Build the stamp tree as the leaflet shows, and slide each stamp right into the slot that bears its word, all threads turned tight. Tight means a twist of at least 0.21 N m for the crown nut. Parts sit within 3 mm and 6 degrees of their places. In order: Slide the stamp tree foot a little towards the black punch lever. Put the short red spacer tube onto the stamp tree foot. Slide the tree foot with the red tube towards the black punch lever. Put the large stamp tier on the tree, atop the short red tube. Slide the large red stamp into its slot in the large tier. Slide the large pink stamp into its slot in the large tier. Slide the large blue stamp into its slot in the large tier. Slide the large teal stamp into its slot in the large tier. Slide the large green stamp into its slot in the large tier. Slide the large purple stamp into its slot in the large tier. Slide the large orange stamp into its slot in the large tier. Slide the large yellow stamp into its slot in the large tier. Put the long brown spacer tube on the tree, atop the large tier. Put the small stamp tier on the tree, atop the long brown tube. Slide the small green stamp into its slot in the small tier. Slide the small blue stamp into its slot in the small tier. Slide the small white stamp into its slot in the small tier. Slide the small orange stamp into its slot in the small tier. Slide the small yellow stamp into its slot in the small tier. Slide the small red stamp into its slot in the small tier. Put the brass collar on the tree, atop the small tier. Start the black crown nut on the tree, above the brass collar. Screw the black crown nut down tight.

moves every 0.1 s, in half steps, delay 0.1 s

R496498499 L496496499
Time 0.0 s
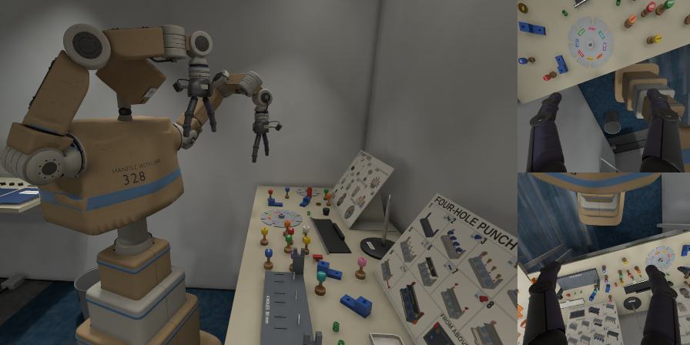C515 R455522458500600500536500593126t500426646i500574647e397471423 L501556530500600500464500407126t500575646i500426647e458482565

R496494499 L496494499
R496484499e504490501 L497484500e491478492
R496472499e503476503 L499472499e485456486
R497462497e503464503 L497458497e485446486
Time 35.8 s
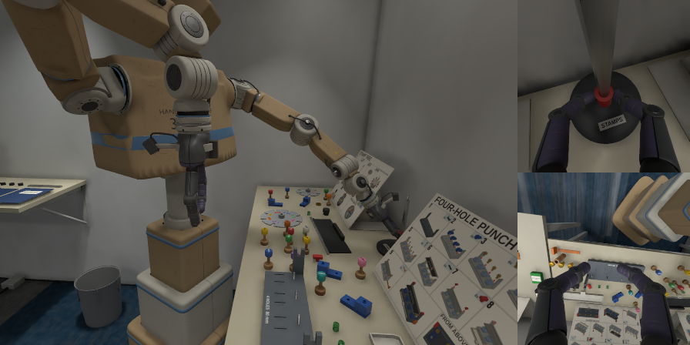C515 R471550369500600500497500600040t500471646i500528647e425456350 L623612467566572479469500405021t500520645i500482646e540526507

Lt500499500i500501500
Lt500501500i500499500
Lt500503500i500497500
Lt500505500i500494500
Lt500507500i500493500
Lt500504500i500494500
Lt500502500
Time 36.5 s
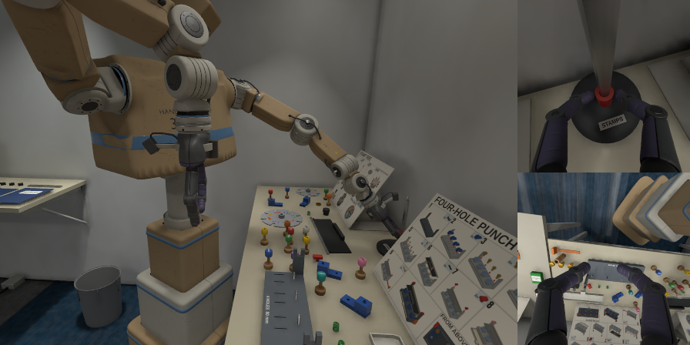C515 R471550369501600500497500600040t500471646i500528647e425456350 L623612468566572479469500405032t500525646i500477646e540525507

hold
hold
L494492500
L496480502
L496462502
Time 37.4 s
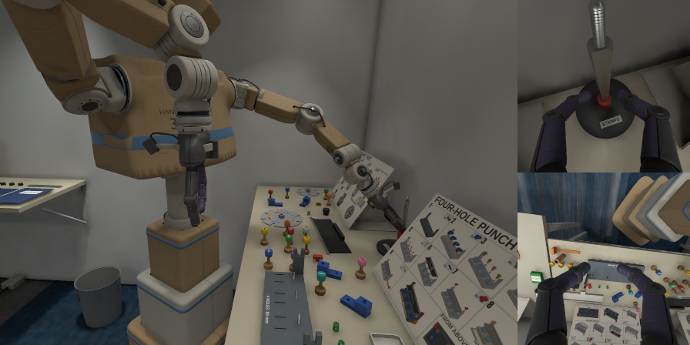C515 R471550370500600500497500600040t500471646i500528647e425456350 L623596467567571478469500405037t500527646i500473646e548508519

L497366500
L499364499
L497370500
L497380500
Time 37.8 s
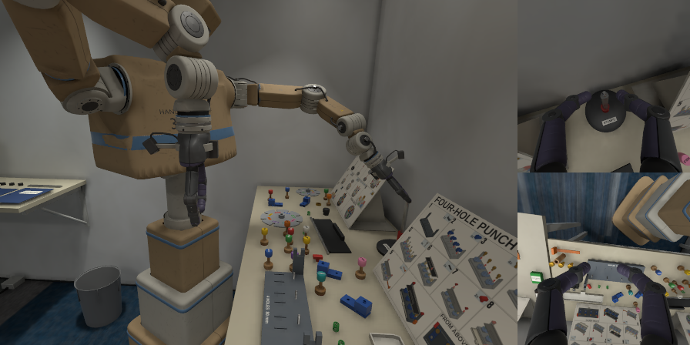C515 R471550370500600500497500600040t500471646i500528647e425456350 L623572467567571478469500405037t500527646i500473646e549495525

L499408501
L497436500
L497466500501500501500
hold
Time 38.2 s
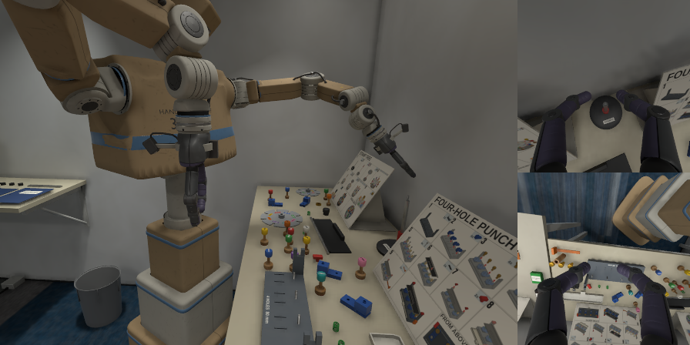C515 R471550370500600500497500600040t500471646i500528647e425456350 L623553468567571478469500405037t500527646i500473646e548485528

hold
hold
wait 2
L499498499
hold
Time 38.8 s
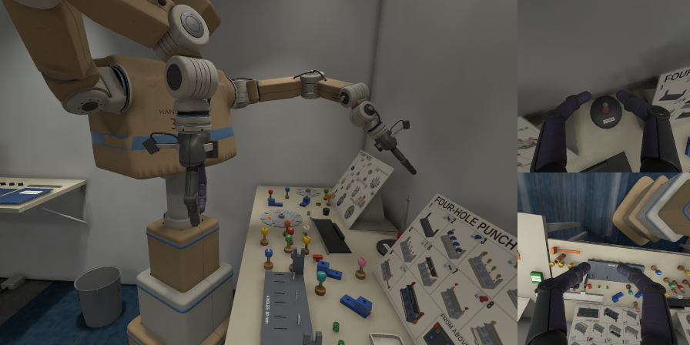C515 R471550370500600500497500600040t500471646i500528647e425456350 L623552468566572479469500405037t500527646i500473646e548484527

hold
hold
B500500495
B499499482
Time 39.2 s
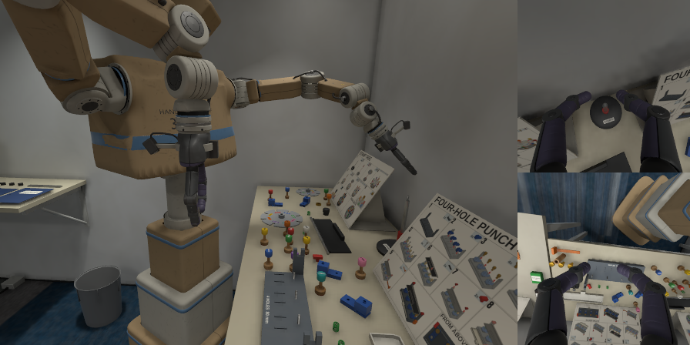C515 R471550370500600500497500600040t500471646i500528647e425456350 L623552467566572479469500405037t500527646i500473646e548484527

B498499465
B497498450
B496498441
B496498439
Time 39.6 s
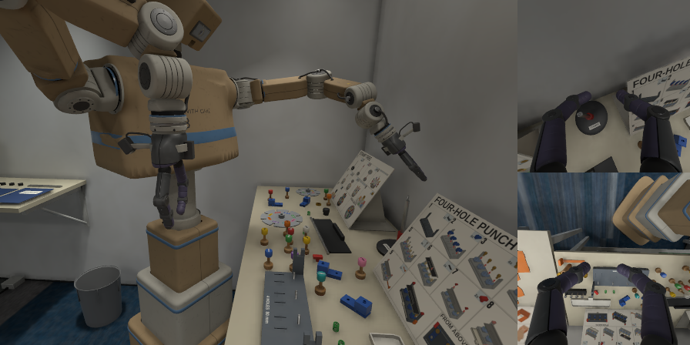C515 R459550366500600500508500600040t500471646i500528647e413456351 L621552445563572471458500409037t500527646i500473646e552484516

B497498446
B497498459
B498499476
hold
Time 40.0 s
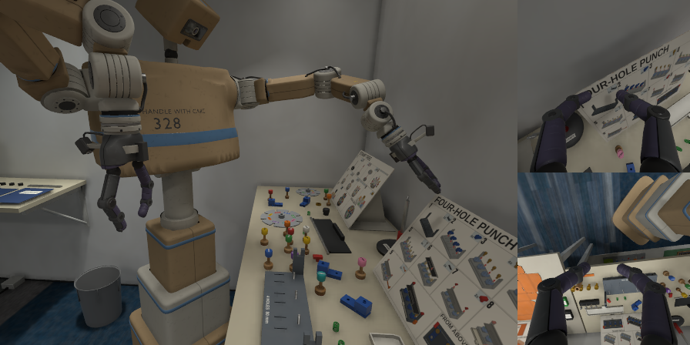C515 R442550363501600500522500597040t500471646i500528647e394456356 L614552419559572463446501416037t500527646i500473646e556484497

hold
hold
hold
hold
